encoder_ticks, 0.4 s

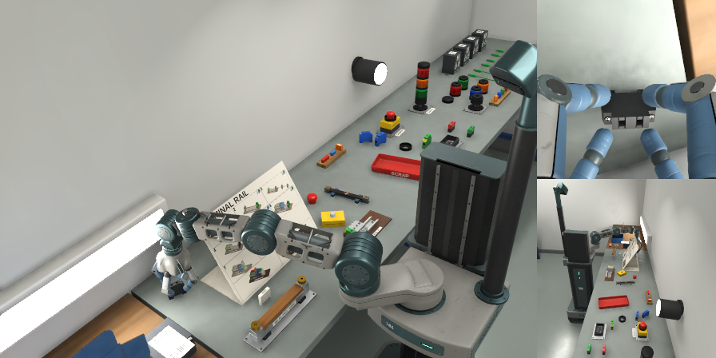R joints 41 25 71 31 5 69 -5, 409 -654 852, 4 -16 -99, 41 -90 16, 52, tips 0 -35 157, 35 0 156, 0 35 156, -35 0 156. Torso joints 570. Base. Camera 1018 412 2015, -59 -58 -56, -65 75 -9
2514,2337,2851,2405,2100,2828,1990,52,0,-35,157,35,0,156,0,35,156,-35,0,156,570,0,0,2048

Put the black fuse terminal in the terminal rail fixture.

2526,2322,2871,2396,2097,2814,1995,55,0,-37,158,37,0,157,0,37,157,-37,0,157,570,0,0,2048
